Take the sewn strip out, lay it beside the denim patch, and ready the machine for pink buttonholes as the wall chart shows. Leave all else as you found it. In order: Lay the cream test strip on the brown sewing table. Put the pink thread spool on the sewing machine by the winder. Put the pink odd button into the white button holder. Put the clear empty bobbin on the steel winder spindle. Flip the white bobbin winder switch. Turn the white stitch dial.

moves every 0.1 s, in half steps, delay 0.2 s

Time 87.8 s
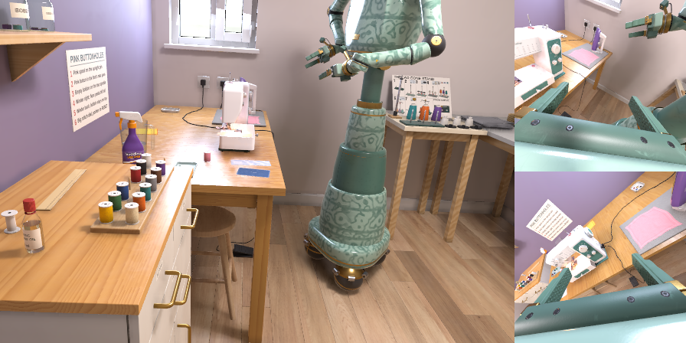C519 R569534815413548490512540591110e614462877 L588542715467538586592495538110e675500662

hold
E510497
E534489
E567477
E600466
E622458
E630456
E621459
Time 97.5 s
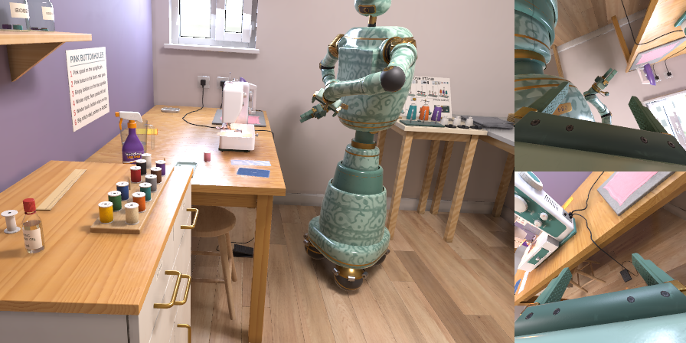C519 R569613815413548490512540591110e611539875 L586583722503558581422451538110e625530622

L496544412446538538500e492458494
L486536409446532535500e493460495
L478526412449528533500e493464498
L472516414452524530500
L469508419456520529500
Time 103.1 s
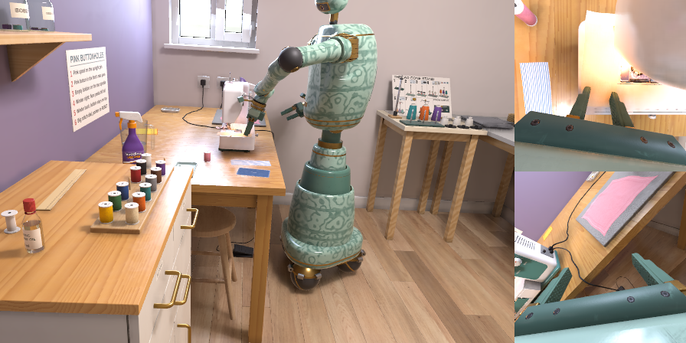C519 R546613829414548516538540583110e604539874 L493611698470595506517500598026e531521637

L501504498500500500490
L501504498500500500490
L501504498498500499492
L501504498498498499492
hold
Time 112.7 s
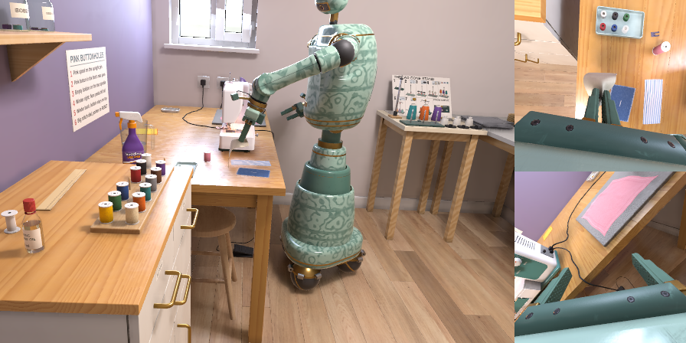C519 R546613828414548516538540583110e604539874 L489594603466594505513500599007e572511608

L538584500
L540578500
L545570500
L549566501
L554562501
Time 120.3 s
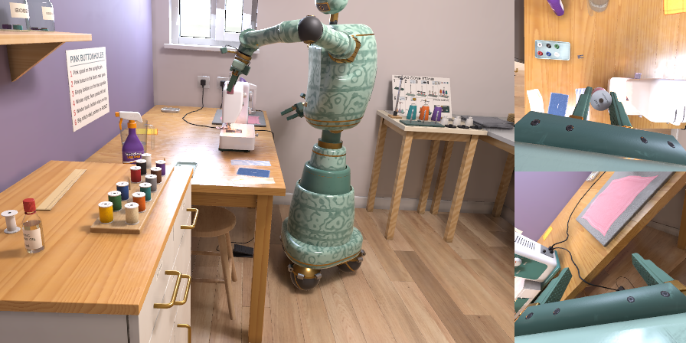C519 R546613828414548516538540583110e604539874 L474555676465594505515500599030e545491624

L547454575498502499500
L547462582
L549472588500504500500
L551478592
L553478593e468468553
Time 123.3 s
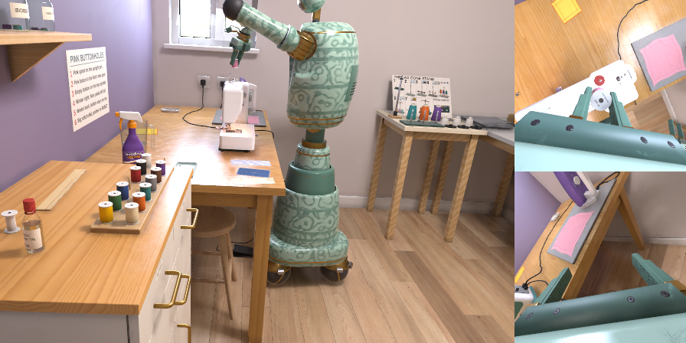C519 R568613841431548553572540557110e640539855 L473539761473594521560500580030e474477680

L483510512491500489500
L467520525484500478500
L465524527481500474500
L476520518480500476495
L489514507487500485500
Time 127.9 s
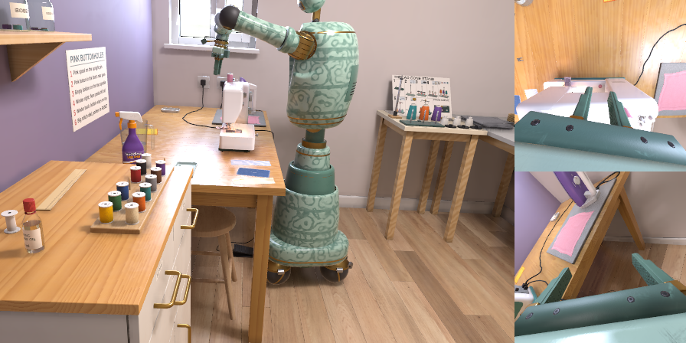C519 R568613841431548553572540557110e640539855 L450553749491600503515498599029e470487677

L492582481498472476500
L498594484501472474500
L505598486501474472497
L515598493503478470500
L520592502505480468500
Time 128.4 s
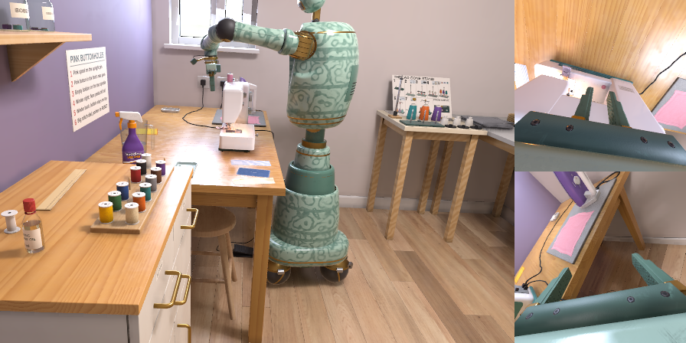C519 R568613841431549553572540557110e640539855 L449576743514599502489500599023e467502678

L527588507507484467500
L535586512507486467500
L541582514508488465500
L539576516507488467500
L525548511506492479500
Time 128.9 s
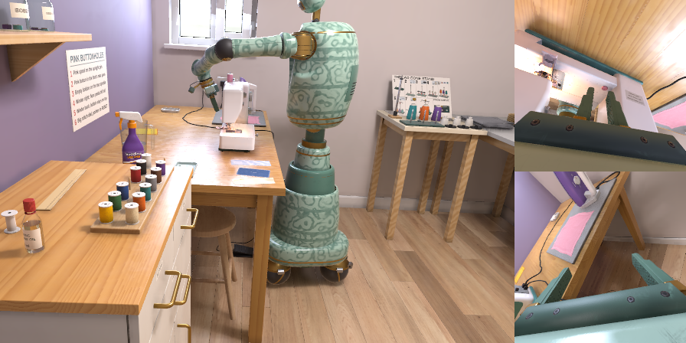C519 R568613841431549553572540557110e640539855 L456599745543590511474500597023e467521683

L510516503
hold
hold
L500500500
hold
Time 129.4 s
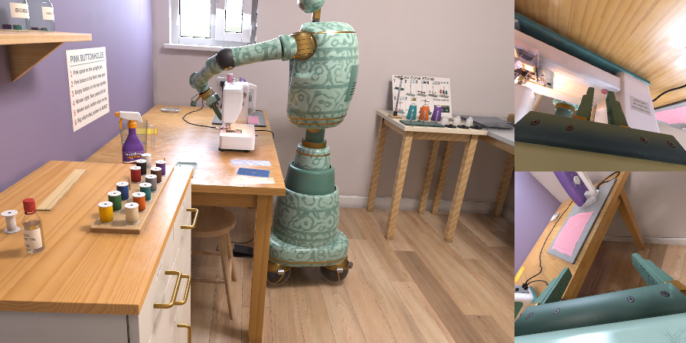C519 R568613841431548553572540557110e640539855 L460605747551585515471500596023e468527685

L508504505502500496500
L521510514505496488500
L530516523506494480500
L534518525506494479500
L526514519506496484500
L513508507
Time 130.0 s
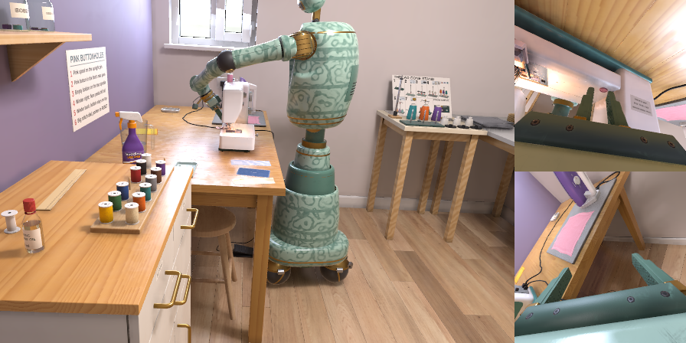C519 R568613841431548553572540557110e640539855 L464608750558579519468500595023e470532688

hold
hold
L506502503502498500500
L512506505
L512508503
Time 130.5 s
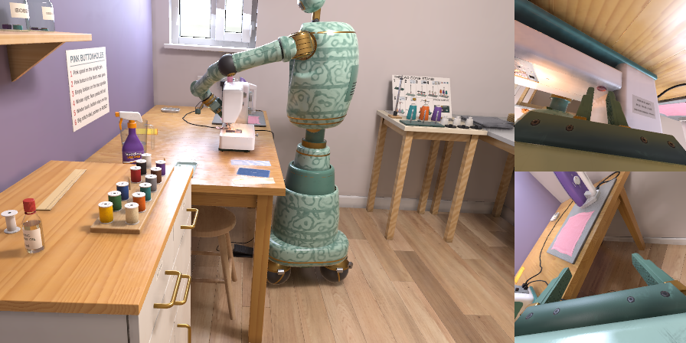C519 R568613841431548553572540557110e640539855 L466609752562576522467500594023e470534688

L510506505
hold
hold
L506504503500500498496
hold
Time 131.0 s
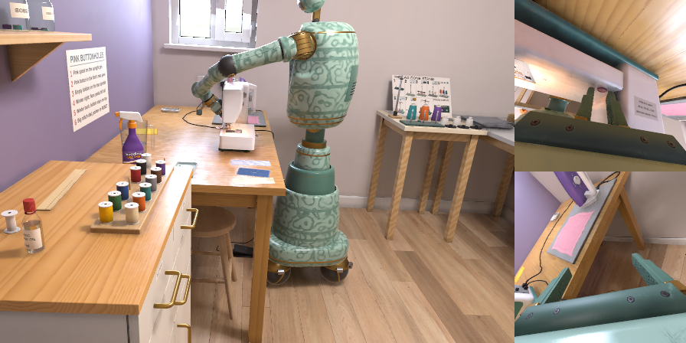C519 R568613841431548553572540557110e640539855 L468610752561576523466499594023e470534688

L504502502500500500496
hold
L500500500500500500496
hold
hold
hold
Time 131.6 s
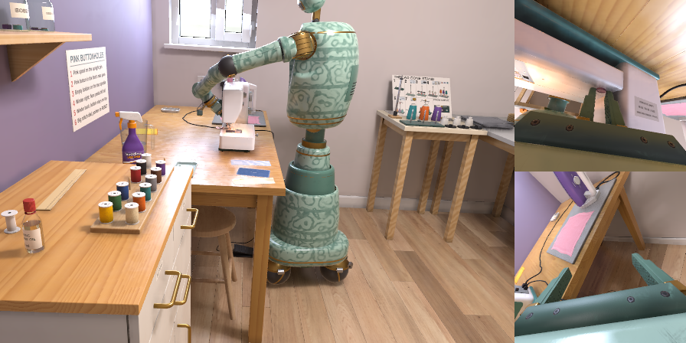C519 R568613841431548553572540557110e640539855 L469611753562575523466499594017e471535688

L495490491500502502500
L488480481498504504500
L476470455497510510500
L471466433496520516500
L469474425496526518500
L473486431496530516500
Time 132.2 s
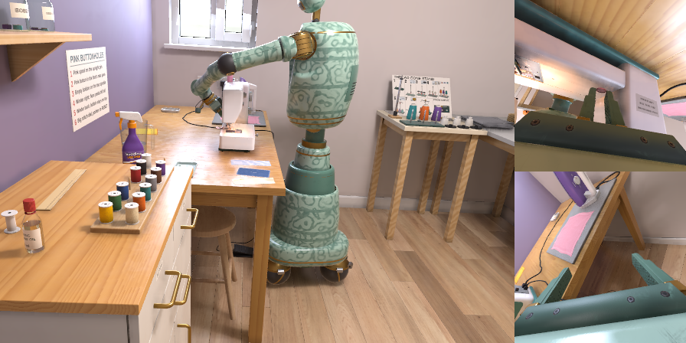C519 R568613841431548553572540557110e640539855 L465606746559579519471499596017e469529682

L476494437497530514500
L480498440497530512500
L486502438497524510500
L490504437499516508500
L496504435500508504500
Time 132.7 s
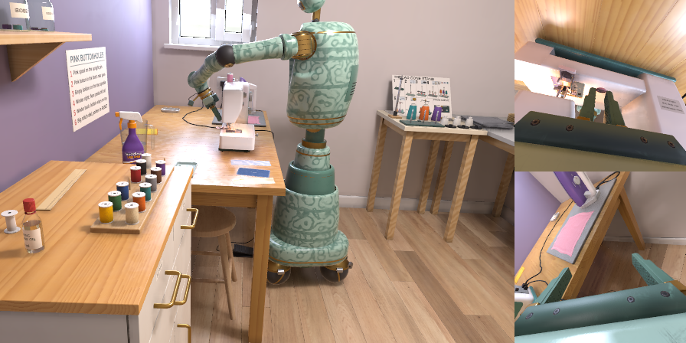C519 R568613841431548553572540557110e640539855 L459604729551586503497499600017e469522675

L502504440
L504502462
L501500486
hold
hold
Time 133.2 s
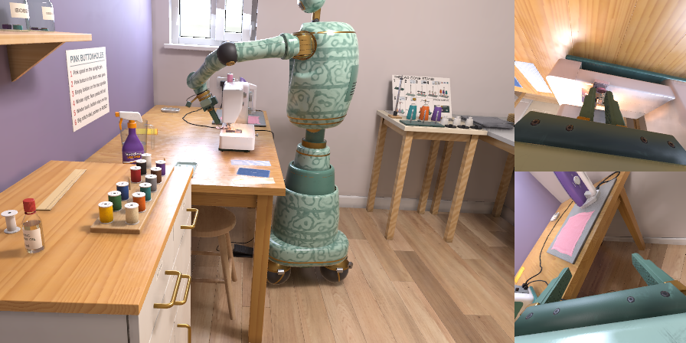C519 R568613841431548553572540557110e640539855 L459605716548587500502499600017e471520667

hold
hold
L506506499500502500500
L510514499
L508516499
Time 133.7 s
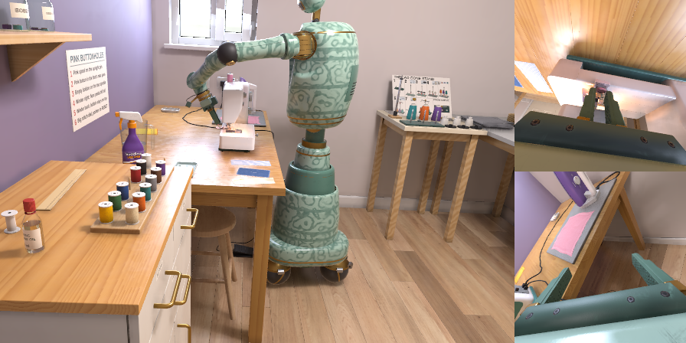C519 R568613841431548553572540557110e640539855 L459605716549587499503499600017e471521667

L506510501
L508504499
L510502499
L508504499
L504504500
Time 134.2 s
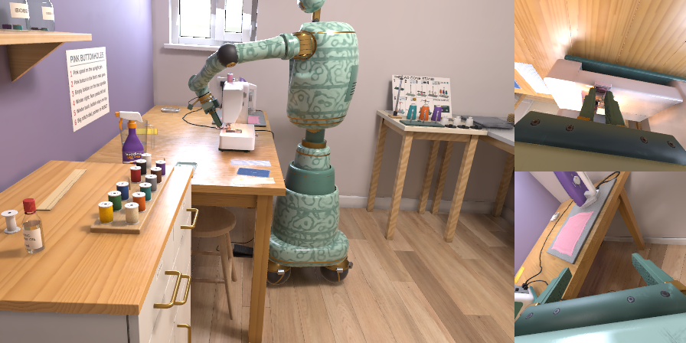C519 R568613841431548553572540557110e640539855 L461608716549587499503499600017e471522666

L500504500
hold
hold
hold
L500500500500500500510
L500500500500500500506
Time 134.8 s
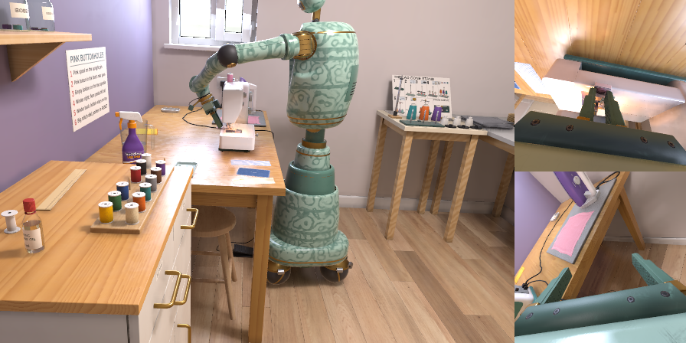C519 R568613841431548553572540557110e640539855 L462609716549587499503499600017e471522667

hold
hold
L498494502
L496486502
L492478499499500506500
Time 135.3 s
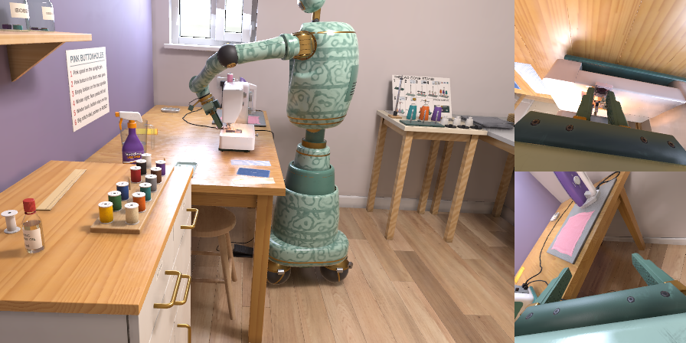C519 R568613841431548553572540557110e640539855 L461608716549587499503499600023e471522667

L488470495500500516500
L485464492502500524500
L483460492501500526500
L486470495500500520500
L494484497
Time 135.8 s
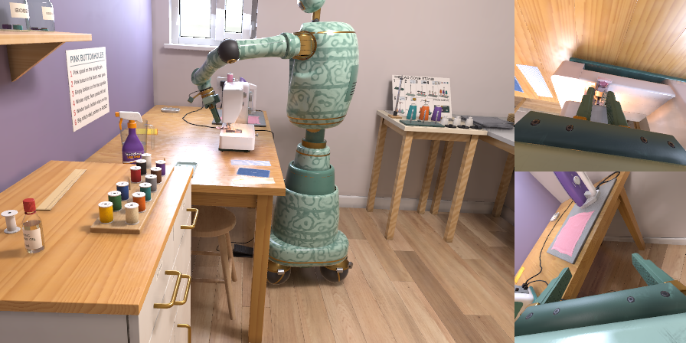C519 R568613841431548553572540557110e640539855 L458600715535594500503499600023e472516660

L498496500500500502500
hold
hold
L486498460501502510500e513486469
L470496419500504520500
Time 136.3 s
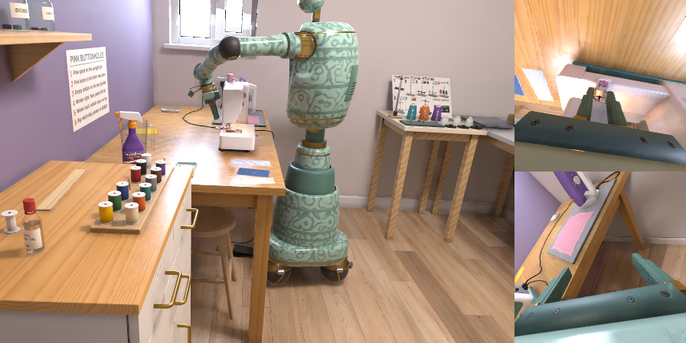C519 R568613841431548553572540557110e640539855 L457599714531595499503500600023e473515659

L464494400502504524500
L466498402502504524500
L472506403502502524500
L478512403500502524500
L482520402500500522500
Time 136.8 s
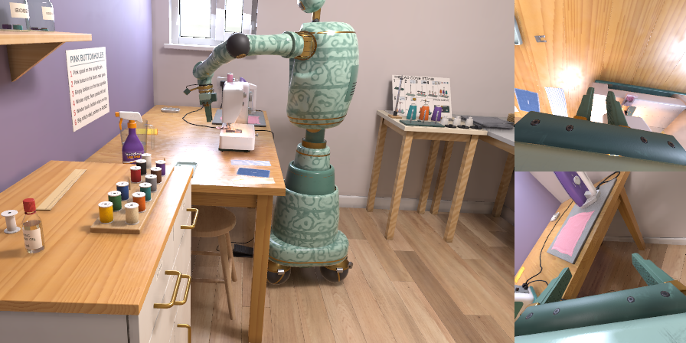C519 R568613841431548553572540557110e640539855 L449598691511599500506499600023e484511641

L486526402502500522500
L490530402502500522500
L492532403500500522503
L492534403500500522500
L492534401502500522500
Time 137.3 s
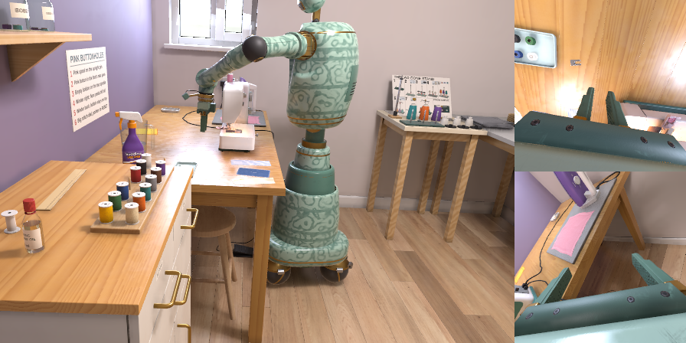C519 R568613841431548553572540557110e640539855 L446605665491600501506500600026e499513627

L494532403502500520500
L494532403502500520500
L493534405502500522500
L494534403502500522500
L493532405502500520500
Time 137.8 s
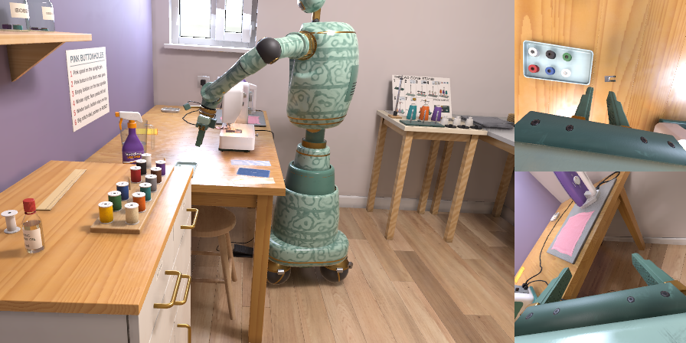C519 R568613841431548553572540557110e640539855 L444614639472596502506500600026e510514620

L495530411502500520500
L496518441501500514500
hold
L498498498
hold
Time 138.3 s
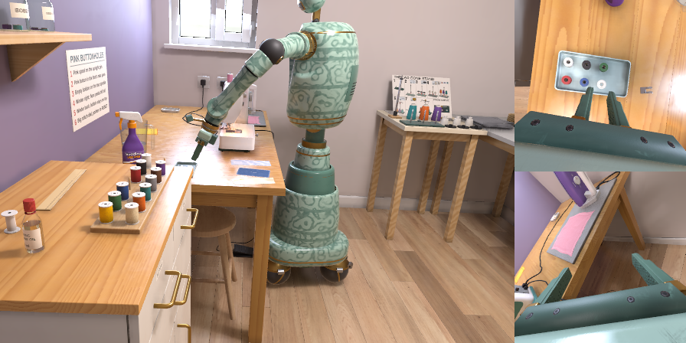C519 R568613841431548553572540557110e640539855 L443620622459591503507500600026e512514619

L498500500
hold
hold
hold
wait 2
L500498502
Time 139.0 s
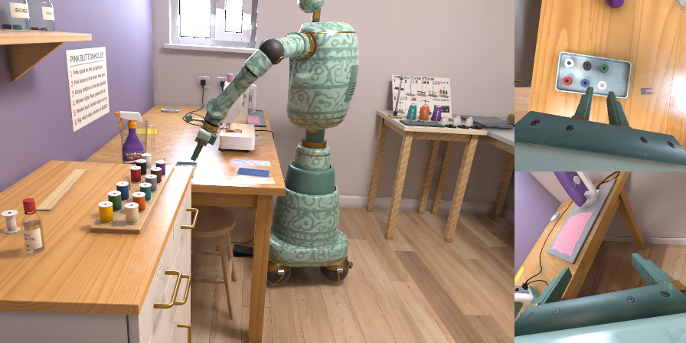C519 R568613841431548553572540557110e640539855 L443620622459591503507500600026e511515620

hold
hold
hold
L483520504
L469540509
L473542509
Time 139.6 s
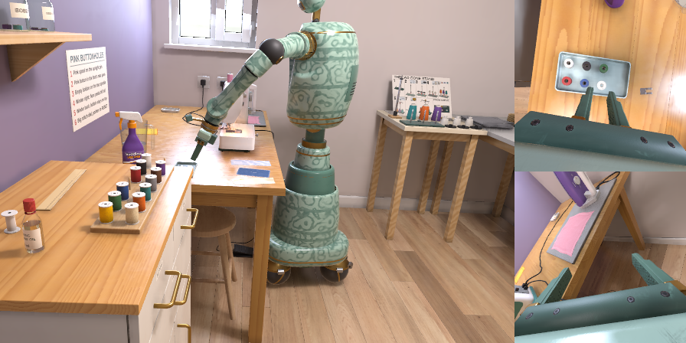C519 R568613841431548553572540557110e640539855 L442621622459591503507500600026e510515620

L486530503
L494520497
L498516498
hold
hold
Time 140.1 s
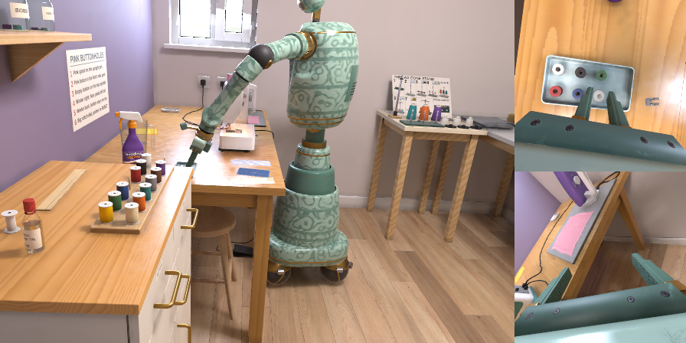C519 R568613841431548553572540557110e640539855 L438629623460591502506500600026e502520626

L500500500
L500500500500500500493
hold
L500498500500500500493
hold
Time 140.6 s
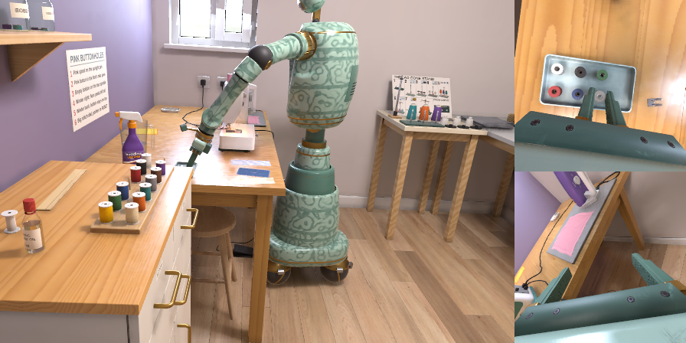C519 R568613841431548553572540557110e640539855 L437630623460591502506500600020e502521626

L500500500500500500493
hold
hold
hold
L504460502
L507422507
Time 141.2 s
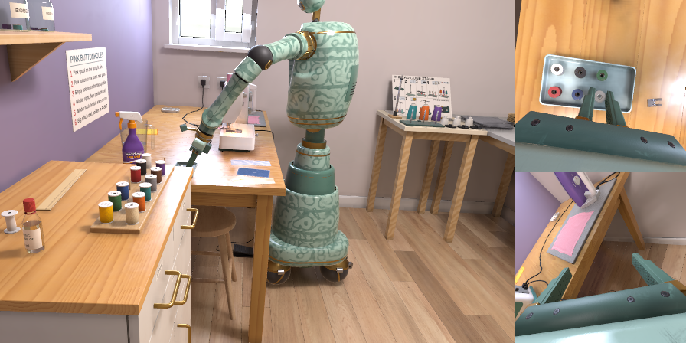C519 R568613841431548553572540557110e640539855 L437630623460591502507500600019e502521626

L514406523500504498500
L514408544498508496500
L512408558499508494500
L512408565499510494500
L513410568499510494500
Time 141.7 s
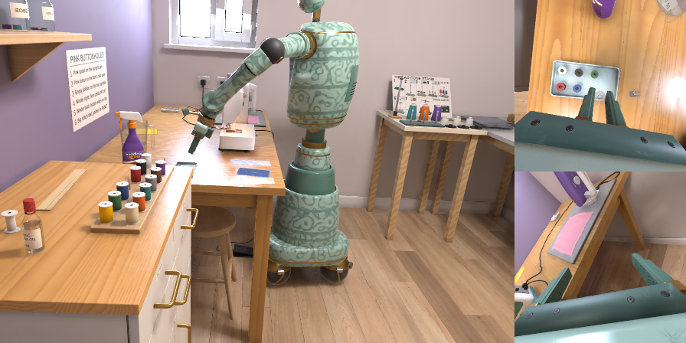C519 R568613841431548553572540557110e640539855 L440610630461592503510501599019e516512617

L513410570501510492500
L513410570501510492500
L513410570499512492500
L515410572499512494500
L517414572499512494500
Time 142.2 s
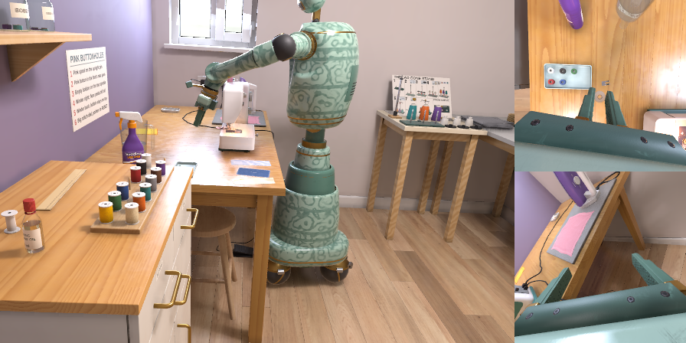C519 R568613841431548553572540557110e640539855 L443587647466594506519501598019e522509615

L518418576501512494500
L520426578501512494500
L522432581500512496500
L524436583500512496500
L526442585500512496500
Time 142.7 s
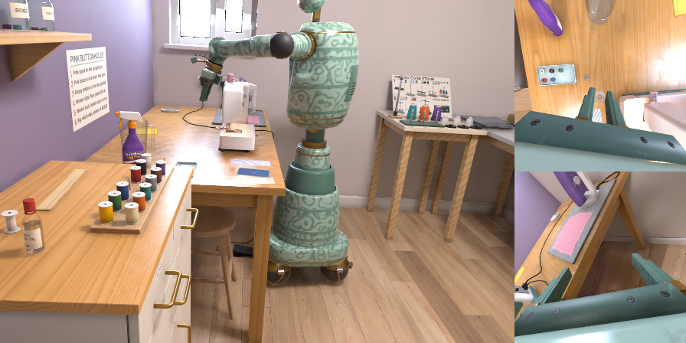C519 R568613841431548553572540557110e640539855 L447566667471595508529501596019e518508617

L527446589500514498500
L531452594500514498500
L533458596500514500500
L534464598502514500500
L536470600502514500500
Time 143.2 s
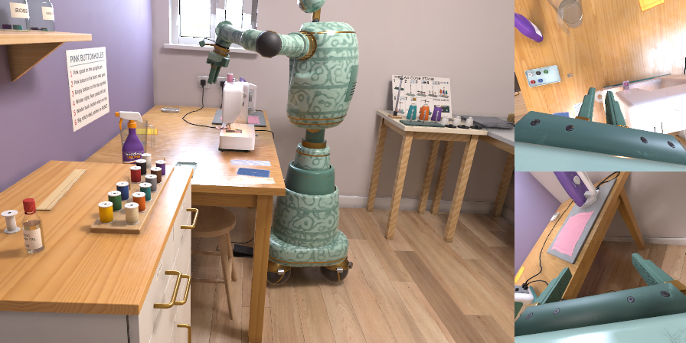C519 R568613841431548553572540557110e640539855 L454551690474596511540500592019e504508624

L540474602502516502500e428488561
L540478604502516502500
L542478607504516502500
L540478604504514502500
L540480604504514504500
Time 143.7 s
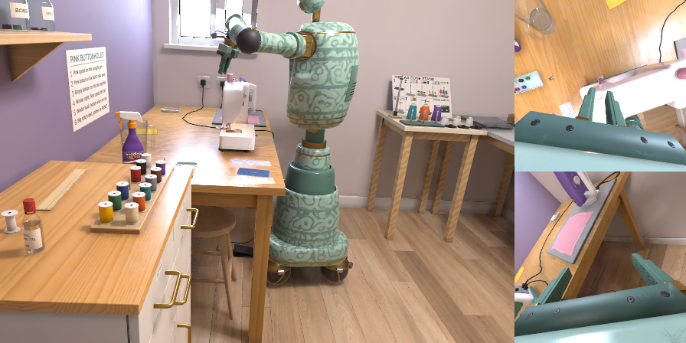C519 R568613841431548553572540557110e640539855 L463544717474595516552500585019e484505640

L540482606504514504500
L537486608504514504500
L533492608504514504500
L531498608506514505500
L527504607506512505500
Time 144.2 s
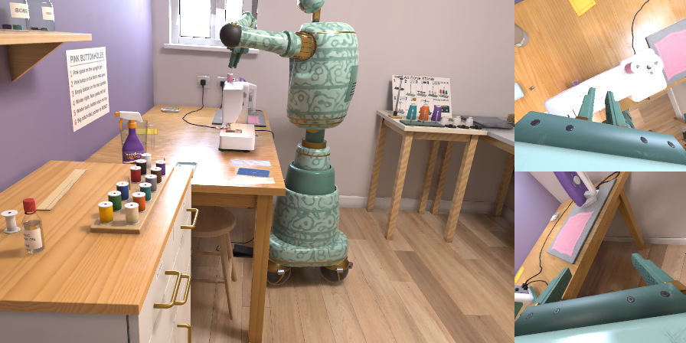C519 R568613841431548553572540557110e640539855 L473540745473594521562501578019e470502668

L522512605508510505500
L513522596508508505500
L497546570
L482560542502504502500
L482546516
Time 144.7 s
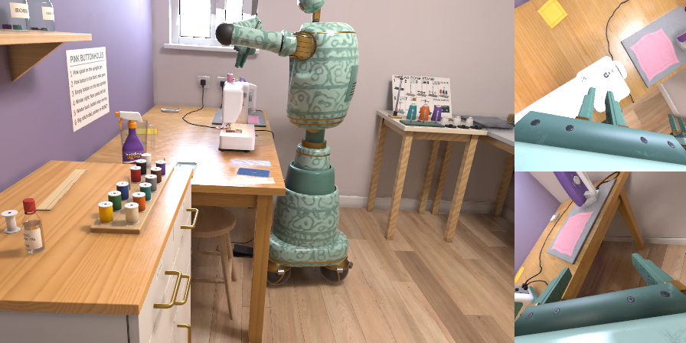C519 R568613841431549553572540557110e640539855 L478543771471592527569500572019e466504692

L492518503
hold
hold
hold
hold
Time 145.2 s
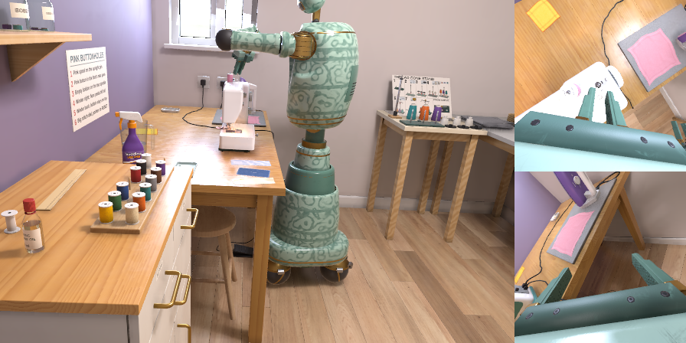C519 R568613841431548553572540557110e640539855 L476551775471591528570500571019e466507693

L498500498
hold
hold
hold
L481506512489498489500
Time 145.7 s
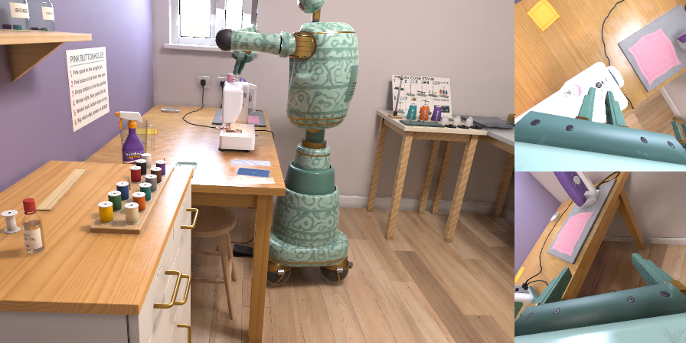C519 R568613841431548553572540557110e640539855 L475551775471591528570500572019e466508692

L465512525478498478500
L472514523475498471500
L489512511476498476500
L498510502485500484500
L502508498
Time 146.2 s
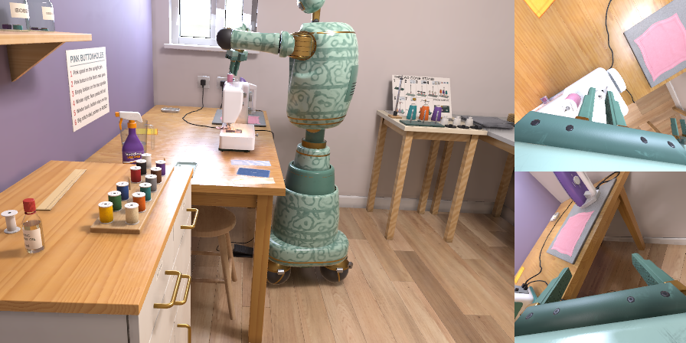C519 R568613841431549553572540557110e640539855 L470554779488599512569500573019e467506701

L502506496
L505502494
L505500494
L505500494504500504500
L504500496511500513500
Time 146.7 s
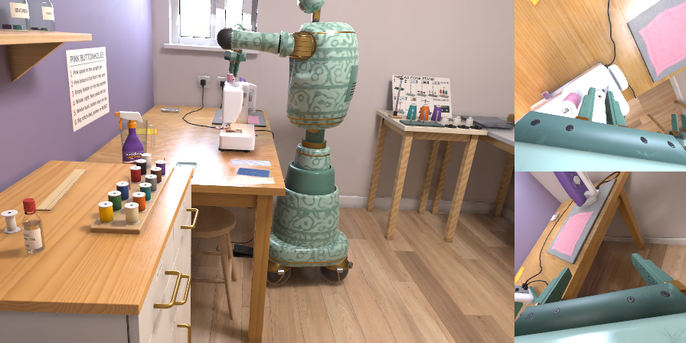C519 R568613841431548553572540557110e640539855 L471555778490599510569500572019e467507701

L504500496518500520500
L502500496520500520500
L502502496518500518500
L502504498515500514500
L500506500509500509500
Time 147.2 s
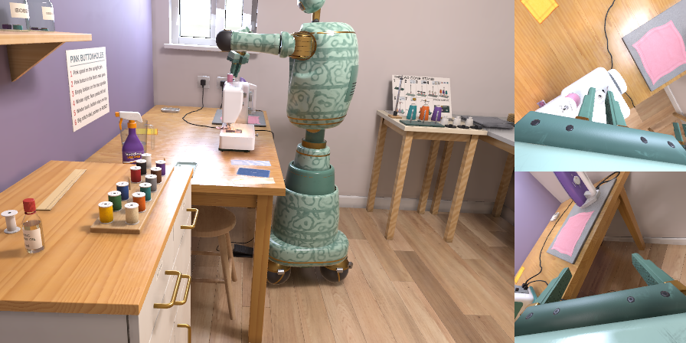C519 R568613841431548553572540557110e640539855 L471555777475594524569500572019e466509695

hold
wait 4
L502500500
hold
hold
hold
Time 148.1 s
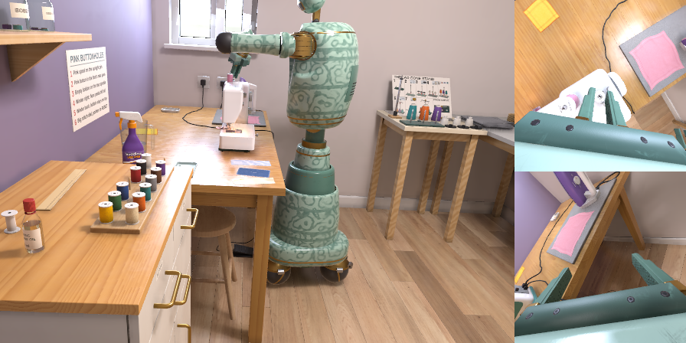C519 R568613841431548553572540557110e640539855 L471556778471592528569500572019e466511694

L500504500
L500508500500500500512
hold
hold
hold
hold
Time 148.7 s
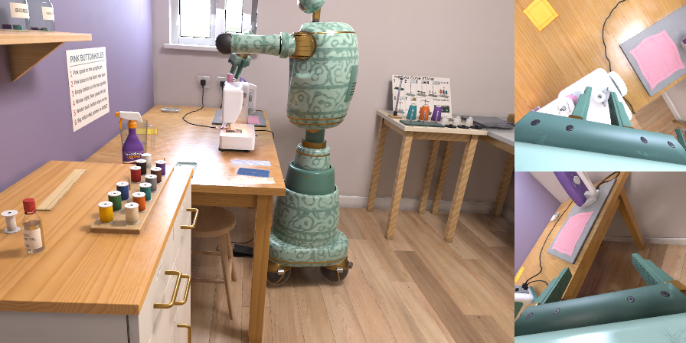C519 R568613841431548553572540557110e640539855 L471557778471592528569500572031e466511694

hold
L504500502
L507500507
L507500511
L503498510
L501498510
L501498508
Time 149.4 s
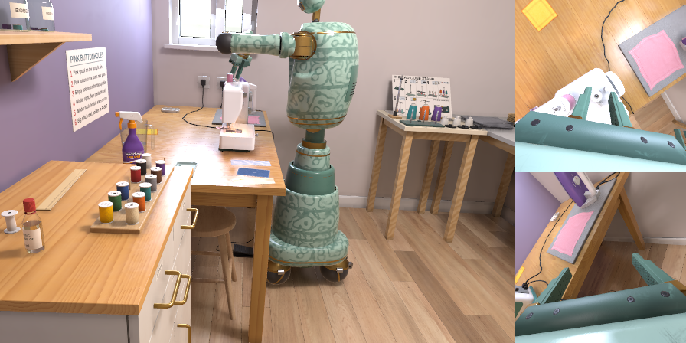C519 R568613841431548553572540557110e639539855 L472557779471592528569500573032e466511696

L501500506
hold
hold
hold
L500486498
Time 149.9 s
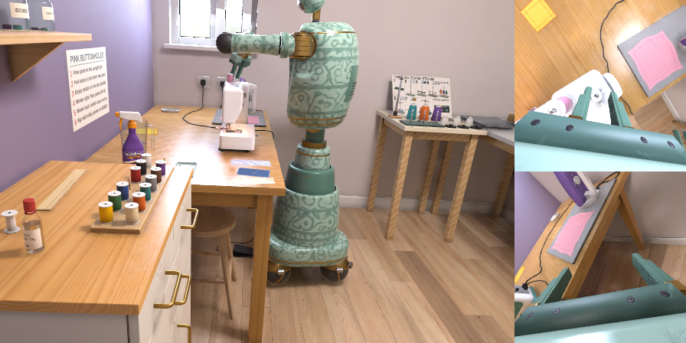C519 R568613841431548553572540557110e640539855 L472557781471592528569500572031e466511697

L501470494
L511450491
L525438488
L542436486
L552442485
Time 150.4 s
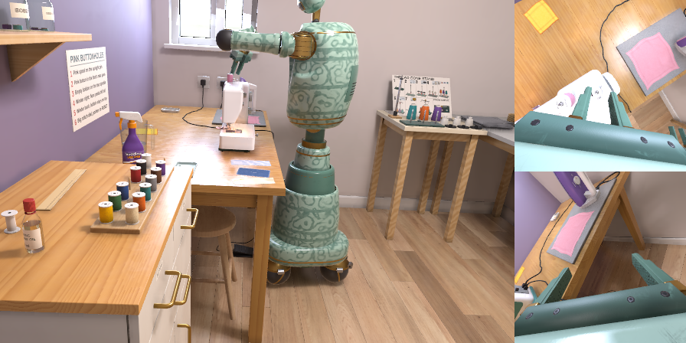C519 R568613841431548553572540557110e640539855 L475548779471591528569500572031e466505696

L556450481
L556456481
L537474488
L515490495
hold
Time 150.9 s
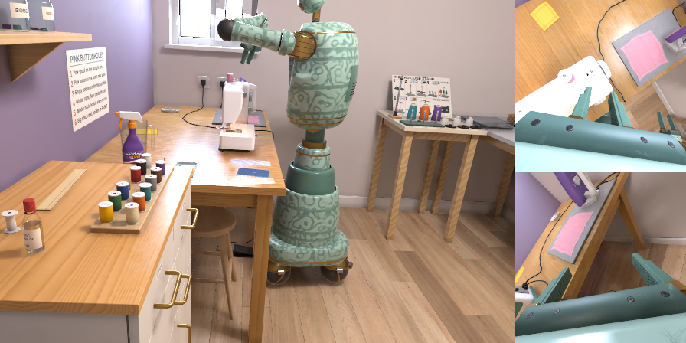C519 R568613841431548553572540557110e640539855 L487536775471591528569500572031e467496698

hold
B500501500
B499503500
B497506500
B495510501
